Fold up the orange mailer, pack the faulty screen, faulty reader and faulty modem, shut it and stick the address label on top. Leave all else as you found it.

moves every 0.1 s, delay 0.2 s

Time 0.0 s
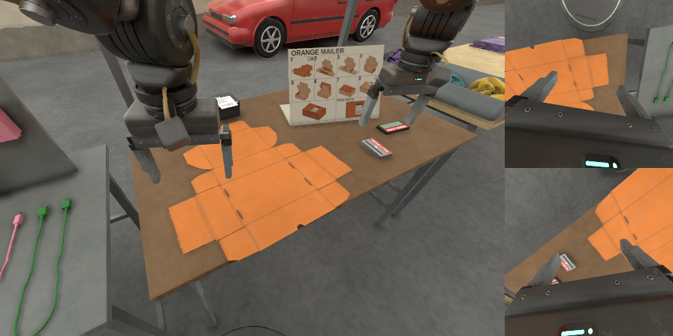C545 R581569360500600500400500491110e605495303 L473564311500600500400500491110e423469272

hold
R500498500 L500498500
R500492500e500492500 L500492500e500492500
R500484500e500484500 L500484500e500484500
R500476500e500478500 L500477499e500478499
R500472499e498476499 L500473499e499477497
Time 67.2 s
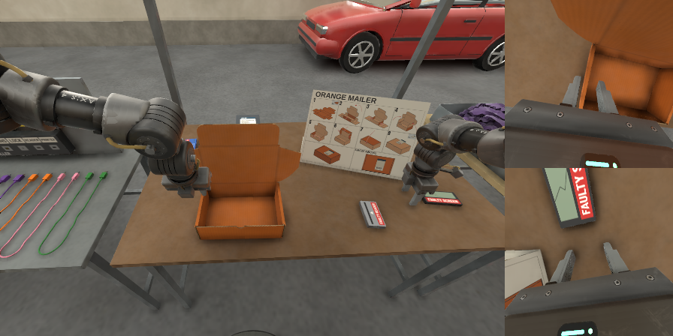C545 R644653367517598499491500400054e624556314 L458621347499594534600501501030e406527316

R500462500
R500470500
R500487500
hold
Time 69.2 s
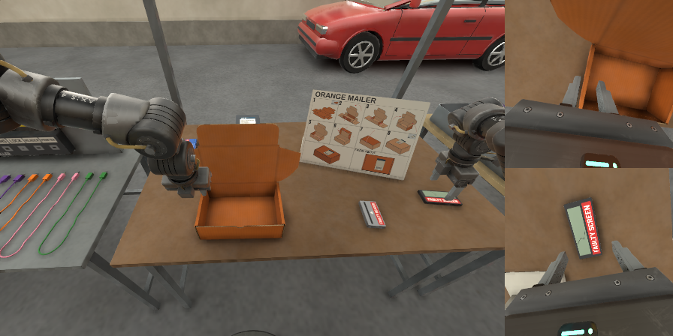C545 R668639366517599497490499400084e619557317 L458620347499594534600501501030e405527316

R500499500501500500500
hold
hold
R500500500
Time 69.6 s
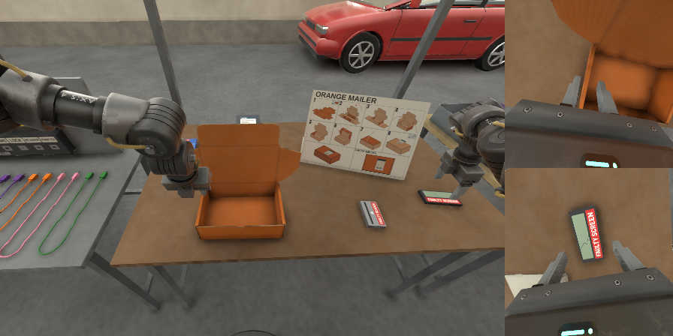C545 R668638366517599498490500400084e619557318 L458620347499594534600501501030e406527316

hold
hold
R500513500
R500525500
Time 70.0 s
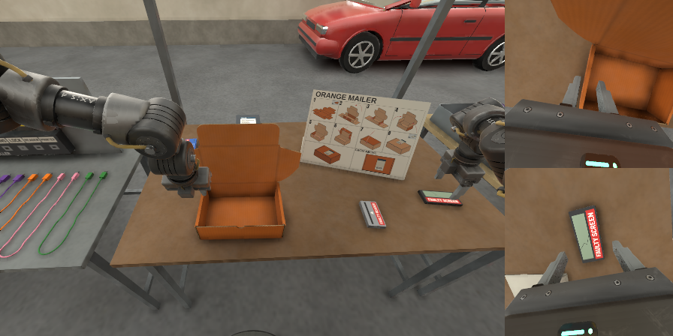C545 R669638366517599498490500400084e619557317 L458620347499594534600500501030e406527316

R500529499
R500522500
R500518500
R499515500
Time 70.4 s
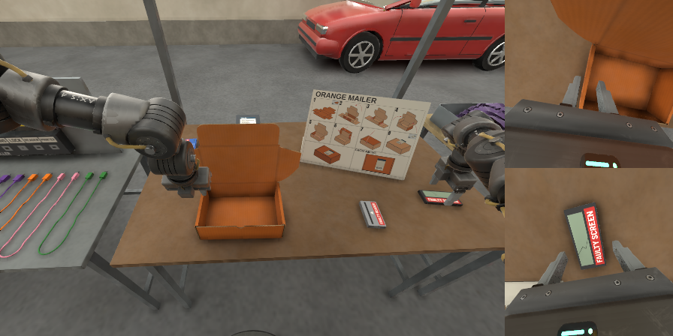C545 R668648366517599498490500400084e617565318 L458621347499594534600501501030e405527316

R500510500
hold
hold
R500499500500500500470
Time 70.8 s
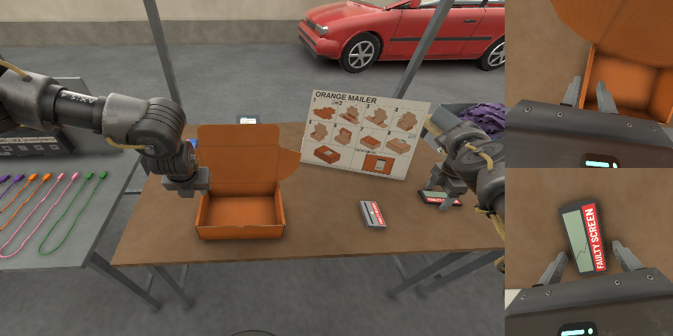C545 R668653366517599498490500400084e616569318 L458620347499594534600500501030e406527316

hold
hold
hold
hold
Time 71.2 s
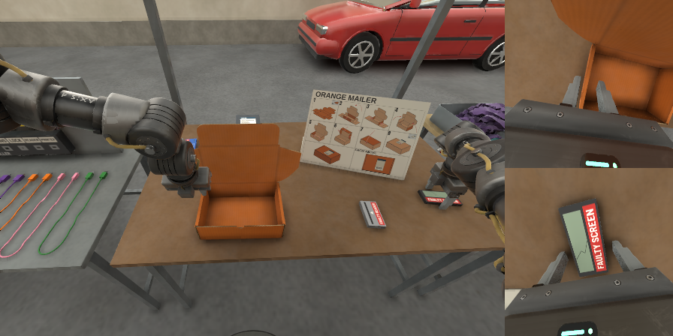C545 R668653366517599498490500400069e616570318 L458620347499594534600500501030e406527316

hold
R500499499
R500495499500500500495
R500488500
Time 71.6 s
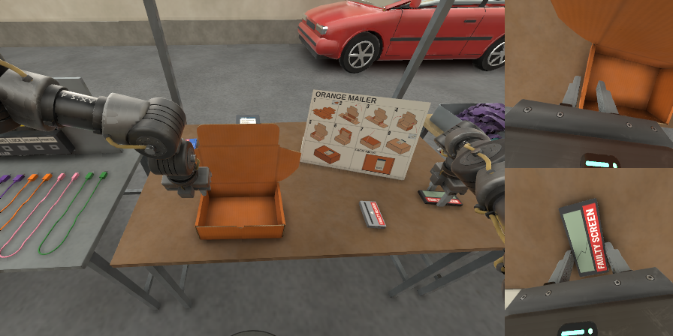C545 R668653366517599498490500400058e616570318 L458620347499594534600501501030e406527316

R500473500
R499461500
R499469499
R499487499
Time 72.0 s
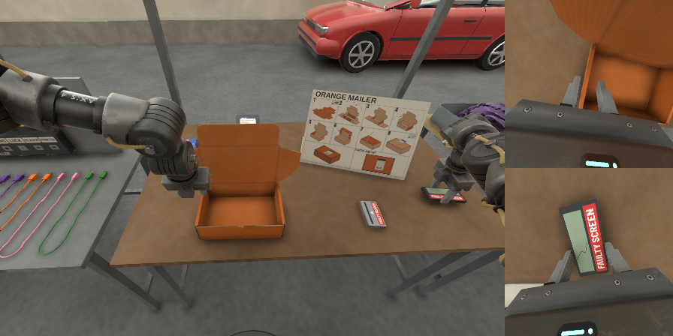C545 R668643366517599498490500400058e618561318 L458621347499594534600501501030e405527316

hold
hold
hold
hold
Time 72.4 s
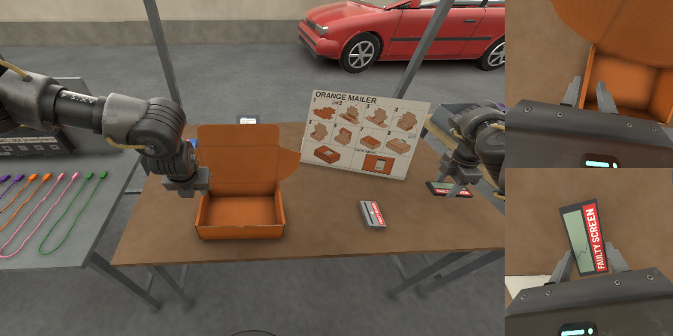C545 R668640366517599498490500400058e618559318 L458621347499594534600501501030e405527316

hold
R495473499
R489452498500499500500
R474455494500494500500
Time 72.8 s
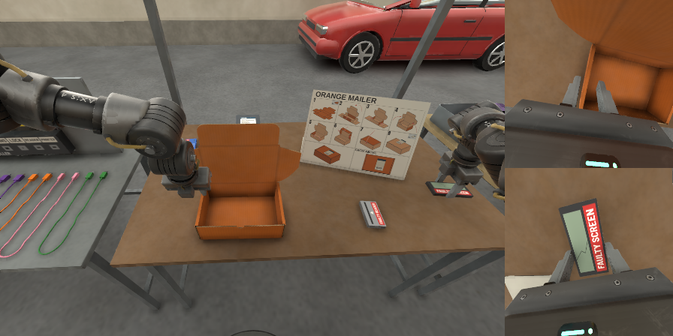C545 R668638366517599498490500400058e619556317 L458620347499594534600501501030e405527316

R461475490499488500500
R453487491500483500500
R445495491500481500500
R437499489500480500500
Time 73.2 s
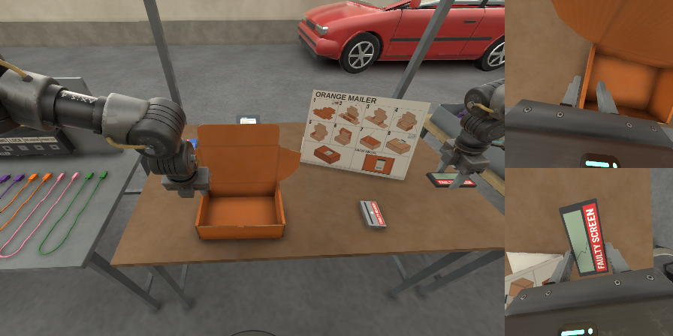C544 R654624363518598501505500400058e632541306 L458620347499594534600500501030e406527316

R432500487500480501500e507492490
R431499486500480501500
R430499486499479501500e494490505
R431500486499480501500e490492510 L501500500
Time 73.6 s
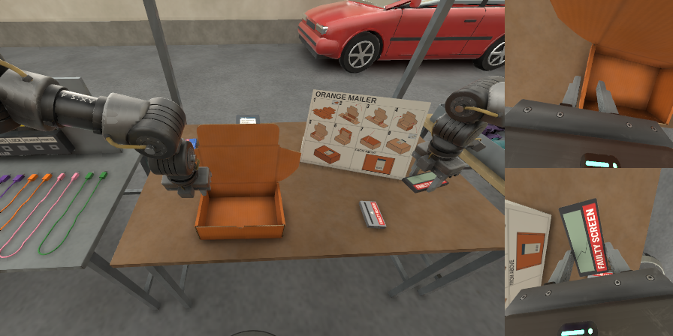C545 R632624359517598505529500404058e636539300 L458620347499594534600501501030e406527316

R432501486499480501500e485493515
R432501486499480501500e480493519
R431500487499479501500e474491523
R430500487499479501500e467485526
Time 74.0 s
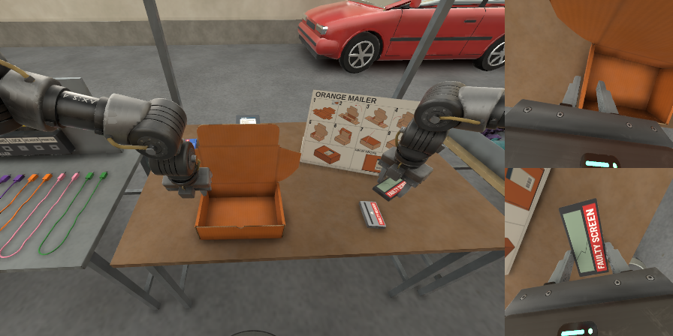C545 R601624353515598510558500419058e630535306 L458621347499594534600501501030e406527316

R430500486499479500500e461484528
R431500486499480500500e457489529 L499500500
R431501486499480500500e456493528
R432500487500480501500e452494526
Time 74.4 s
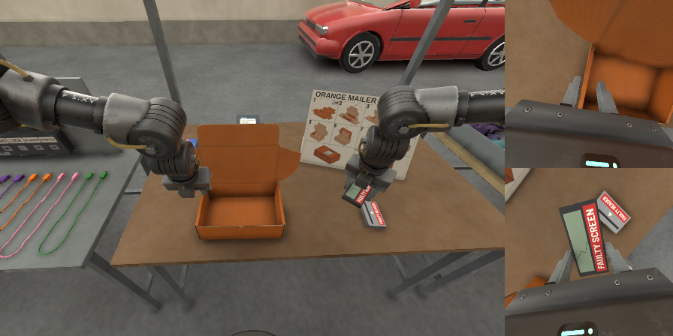C545 R576624348512598514577500436058e619530314 L458620347499594534600501501030e406527316

R432500488500479501500e448494524
R432499489500478501500e446496521
R431499491499478500500e442498519
R432497494500480500500e442496514
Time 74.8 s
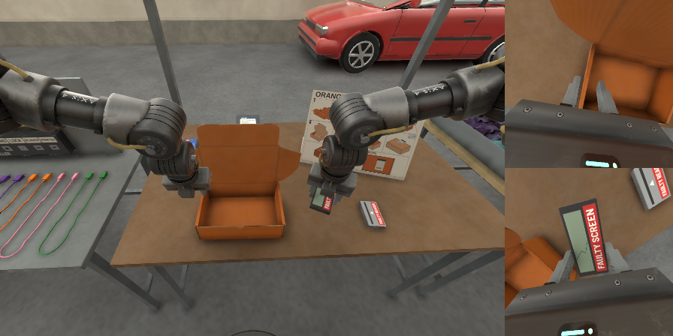C545 R545624343506598516594500465058e594528327 L458621347499594534600501501030e406527316

R432495499500481500500
R435498502500481501500
R447511503500485501500
R464527502500489501500
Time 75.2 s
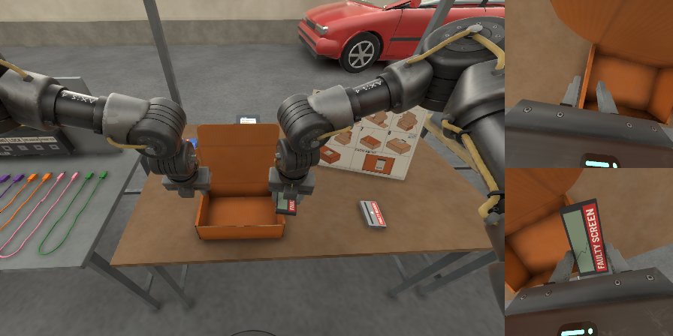C545 R517623342502599517600500493058e570527332 L458620347499594534600500501030e406527316

R482541502
R495547501
R501547500501500500500
R502541500
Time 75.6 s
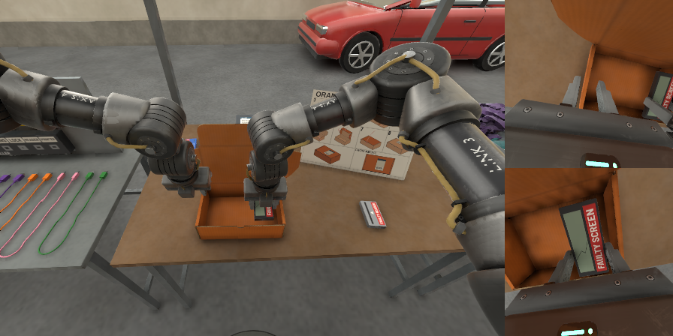C545 R507637343499599516600500503058e560539335 L458620347499594534600500501030e406527316

R501530500
R501519500500500500510
R501509500500500500507
hold
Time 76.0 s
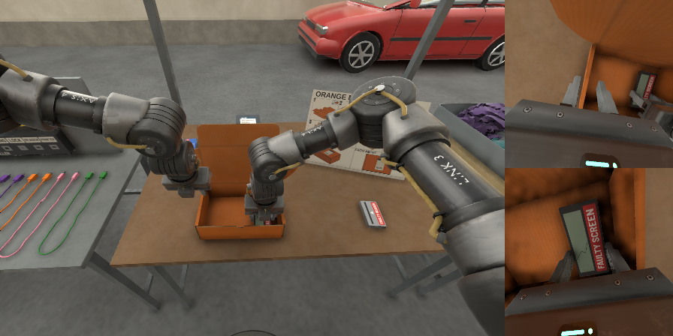C545 R507651343500599517600500503058e559549336 L458620347499594534600500501030e406527316

R500500499
hold
hold
R500496500 L497500500
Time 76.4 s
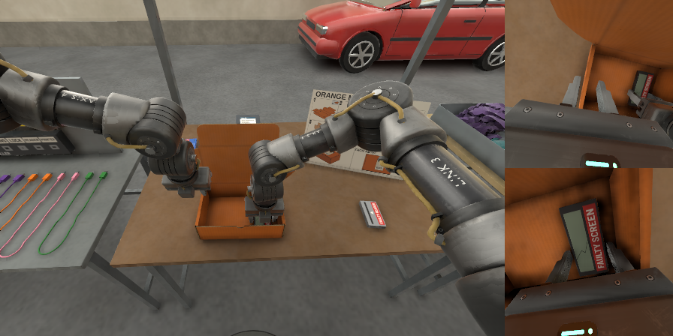C545 R507651343500599517600500503065e559550336 L458620347499594534600500501030e406527316

R500475500 L480499502
R501451500 L462499505
R502437500 L451499506
R507441499500501500517 L450500505
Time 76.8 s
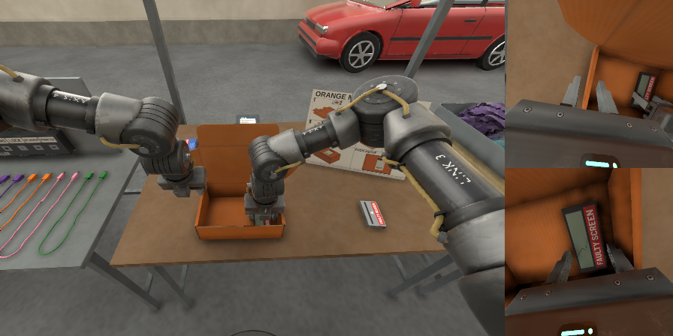C545 R507642343499599517600500503065e560543335 L450620348499594534600501501030e398528313

R528459501 L450500506e458503477
R550481502500502500500 L454500507e463501477
R564497502499503500500 L473500505
R565502502e561498488 L491500502
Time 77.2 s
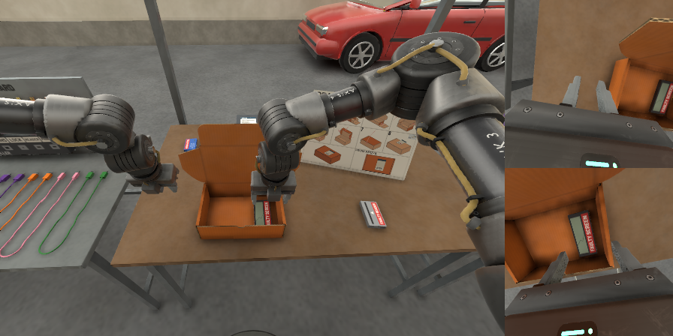C544 R518625343500598518600500502082e574530333 L431620351500594534600500501030e382529305

R564503501500502500500
R563502501500502499500 L500499500
R563502501500502499500
R563502502500502500500
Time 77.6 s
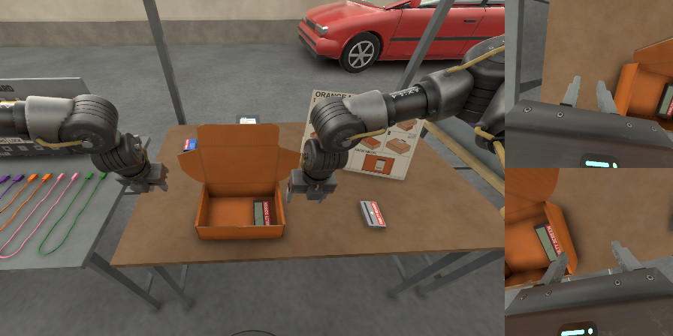C545 R541626343500598517600501499082e592530328 L428621351499594534600500501030e379529303

R564502502500503500500e556505467
R564502501
R564502501500502499500
R563502501500503499500
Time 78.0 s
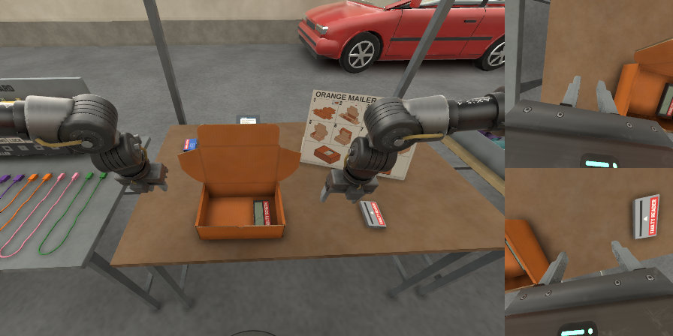C545 R570626344500599517600500495082e622533313 L428620351499594534600500501030e379529303

R561505502500503500500
R558511501500502500500e533513464
R542524501e519515479
R523533501e509520492
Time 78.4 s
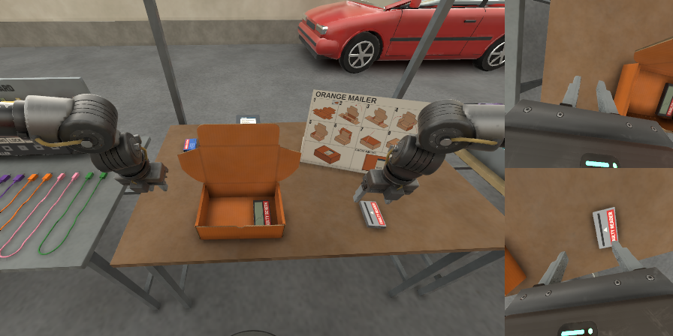C545 R595629345501599517600501492082e638539297 L428621351499594534600500501030e379529303

R508526500
hold
hold
hold
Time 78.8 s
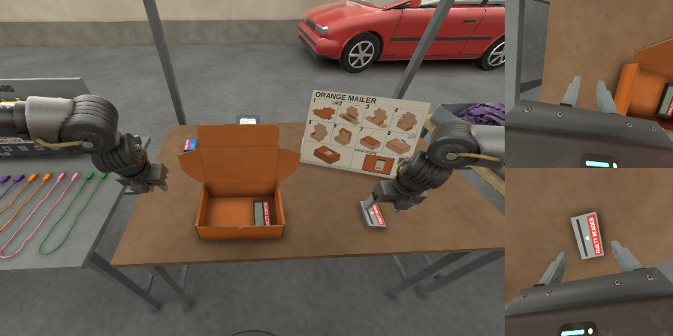C545 R602639345501599517600500492082e641545295 L428621351499594534600500501030e379530303

hold
hold
R500501501
hold
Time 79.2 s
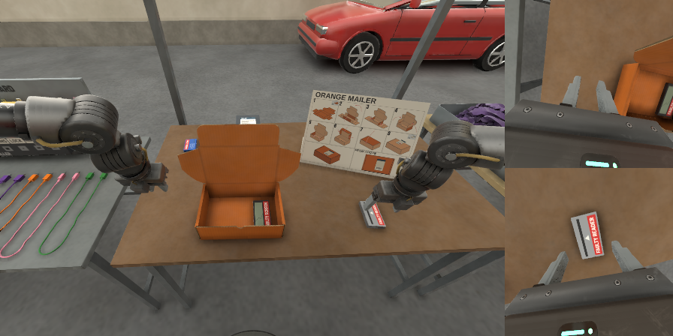C545 R602639345501599517600500492082e641545295 L428621351499594534600500501030e379530303

hold
hold
R500513500
R500525499
R501528499
